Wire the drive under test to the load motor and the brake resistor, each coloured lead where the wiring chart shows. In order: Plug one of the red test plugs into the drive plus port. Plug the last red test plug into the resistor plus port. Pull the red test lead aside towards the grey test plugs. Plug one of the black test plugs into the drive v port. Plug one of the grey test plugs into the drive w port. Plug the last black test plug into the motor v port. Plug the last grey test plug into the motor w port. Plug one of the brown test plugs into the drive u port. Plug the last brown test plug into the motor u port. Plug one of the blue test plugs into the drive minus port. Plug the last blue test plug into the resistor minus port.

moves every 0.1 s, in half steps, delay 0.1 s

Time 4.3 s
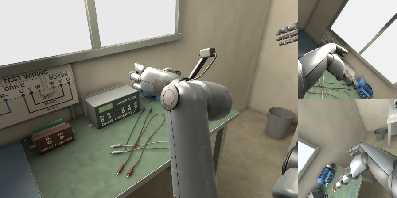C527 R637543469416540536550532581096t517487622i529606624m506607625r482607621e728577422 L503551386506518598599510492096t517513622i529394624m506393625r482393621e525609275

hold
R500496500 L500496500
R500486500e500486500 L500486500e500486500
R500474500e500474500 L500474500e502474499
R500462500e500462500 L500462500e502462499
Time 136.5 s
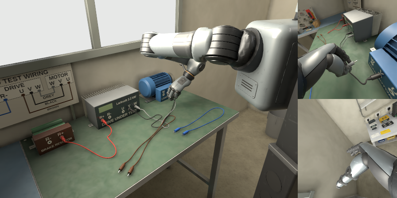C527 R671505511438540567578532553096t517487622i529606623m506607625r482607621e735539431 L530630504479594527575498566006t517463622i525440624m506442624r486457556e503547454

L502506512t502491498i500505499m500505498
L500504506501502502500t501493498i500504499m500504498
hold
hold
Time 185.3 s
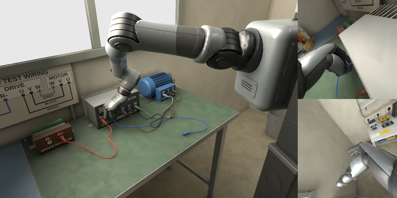C527 R671505511438540567578532554096t517487622i529606623m506607625r482607621e735540431 L452632454496600508579499561007t517464623i525440625m506441624r486457557e483526400

L496500506
Lt501490497i500506498m500506497
Lt502488496
Lt502487495i499507497m500507496
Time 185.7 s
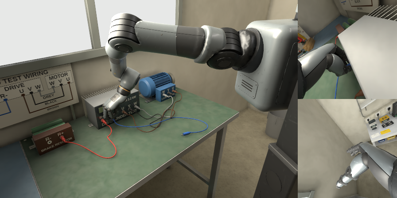C527 R671505511438540567578532554096t517487622i529606623m506607625r482607621e735540431 L452632455496600508579499561007t517464623i525440625m506441624r486457557e482526400

L497500503m500507497
hold
hold
L496500506t503484494i499507497m500508496
L494500506t503480493i499509497m500509496
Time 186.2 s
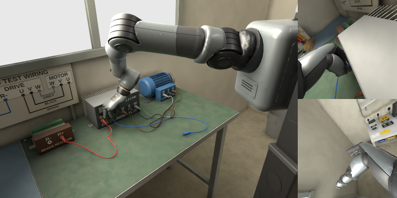C527 R671505511438540567578532554096t517487622i529606623m506607625r482607621e735540431 L452632455496600508579499561006t517464623i525441624m506441624r486457557e482527401

L493498509t504479492i499510497m500510495
L491498510
L491500510
L493500509
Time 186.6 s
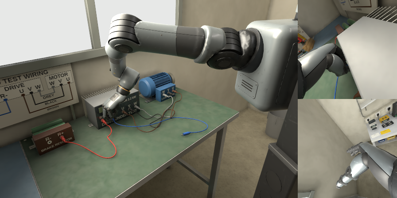C527 R671505511438540567578532554096t517487622i529606623m506607625r482607621e735540431 L451632456496600507579499561006t516463623i525441624m506441623r486457557e482527401

hold
hold
hold
L496502506t506472487i499513495m500513493
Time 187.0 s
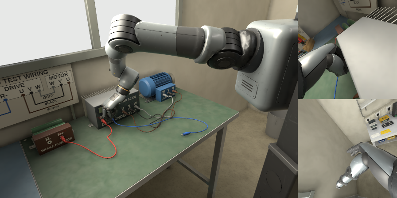C527 R671505511438540567578532554096t517487622i529606623m506607625r482607621e735540431 L450632456496600507579499561005t516463623i525441624m506441623r486457557e482527401

L497502503t505478491i499510496m500510495
L498502501t501494498i500503499m500503499
L502506499t499506502i500496501m500498501
Lt499508502i500495501m500497501
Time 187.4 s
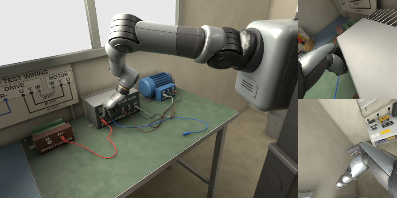C527 R672505511438540567578532553096t517487622i529606623m506607625r482607621e735540431 L450631456495600508579499561000t517458621i524444623m506442623r486457557e482527401

L501508497t499508502i500495501m500496501
L501506497t500506501i500496501m500496500
L503502497500498500500t500507500i500495500m500495500r500501502
L505500496501490502500t501507500i500495500m500496500r500501505
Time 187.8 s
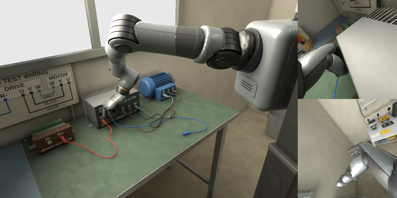C527 R671505511438540567578532553096t517487622i529606623m506607625r482607621e735540431 L451632456495600508579499561011t516466623i525438625m506438623r486457557e482527401

L508502493503480501500t501505500i500497500m500498501r500501505
L512504487503466503500m500499501r500501506
L517504483503458503500t500497501i500502500m500501501r500501506
L516504486503462503500i500505500m500504500
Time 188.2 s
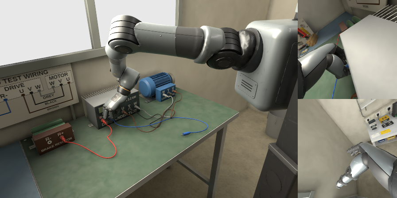C527 R671505511438540567578532553096t517487622i529606623m506607625r482607621e735540431 L453633454492599509567499575021t517472623i525434625m506435624r487459563e482529402

L511502490503472503500t500496500m500505500
L507502495501486502500t500495500i500505500m500505500
Lt500495500i500505500m500505500
L502500499t500496500i500505500m500506500
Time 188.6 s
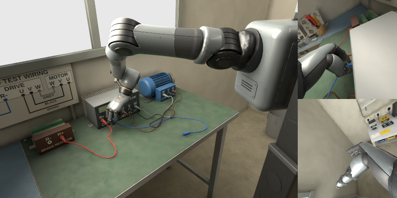C527 R671505511438540567578532554096t517487622i529606623m506607625r482607621e735540431 L454633452489599508553499585009t517466624i525441625m506440625r487460567e482530403

Lt500495500i500505500m500506500
Lt500499500i500505500m500506499
Li499505500m500507499
Li500500499m500508499
